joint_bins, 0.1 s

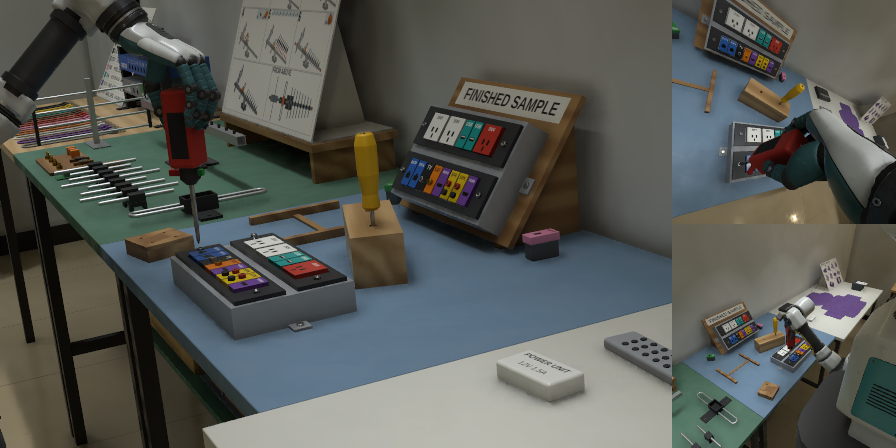R joints 15 9 118 -14 -103 23, 439 -330 231, -5 -7 -100, 85 -53 -1, 34, tips 27 23 124, 20 73 126, 3 71 125, -13 64 121, -27 68 110. Torso joints 443. Base. Camera 50 -1807 455, 36 90 -25, 91 -40 -10

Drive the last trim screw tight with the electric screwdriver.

128 128 128 128 128 128 52 128 128 128 128 128 128 128 128 128 128 128 128 128 128 128 128 128 128 128
